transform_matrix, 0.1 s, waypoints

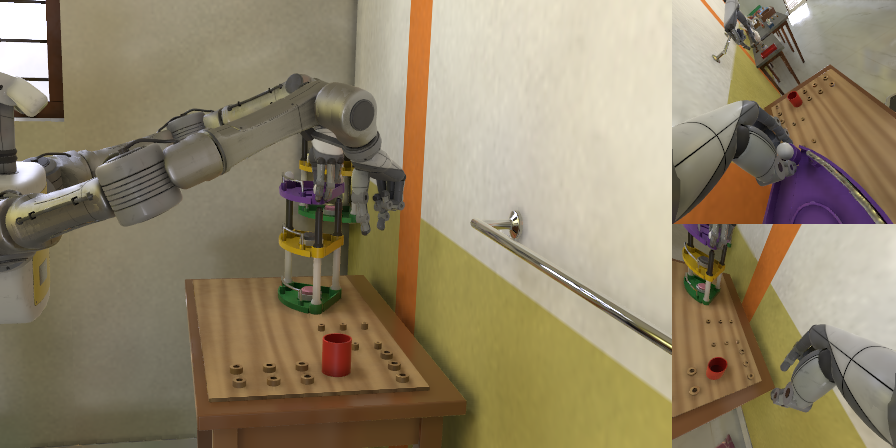R 729 -364 341, 0 0 -100, 77 64 0, 17, tips 15 27 134, 17 75 135, 7 47 80, -11 43 71. L 730 141 300, -2 8 -100, -8 99 8, 20, tips 15 -32 134, 26 -69 136, 7 -66 134, -11 -46 60. Base. Camera 364 -1765 663, 20 95 -22, 98 -20 3
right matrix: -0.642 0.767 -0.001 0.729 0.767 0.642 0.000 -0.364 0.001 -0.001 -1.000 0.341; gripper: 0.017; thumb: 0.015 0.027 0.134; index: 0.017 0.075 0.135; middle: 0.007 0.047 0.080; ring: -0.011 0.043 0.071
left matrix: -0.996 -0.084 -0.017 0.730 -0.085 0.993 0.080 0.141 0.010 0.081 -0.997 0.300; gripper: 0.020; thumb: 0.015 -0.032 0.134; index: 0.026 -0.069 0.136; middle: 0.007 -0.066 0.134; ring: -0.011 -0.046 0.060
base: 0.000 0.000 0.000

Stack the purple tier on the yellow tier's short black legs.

right matrix: -0.645 0.764 0.000 0.729 0.764 0.645 0.000 -0.365 0.001 0.000 -1.000 0.341; gripper: 0.016; thumb: 0.015 0.028 0.134; index: 0.017 0.074 0.135; ring: -0.011 0.044 0.070
left matrix: -0.996 -0.084 -0.023 0.730 -0.086 0.993 0.086 0.141 0.016 0.088 -0.996 0.289; gripper: 0.006; thumb: 0.018 -0.058 0.124; index: 0.024 -0.053 0.131; middle: 0.007 -0.059 0.132; ring: -0.011 -0.045 0.061
base: 0.000 0.000 0.001
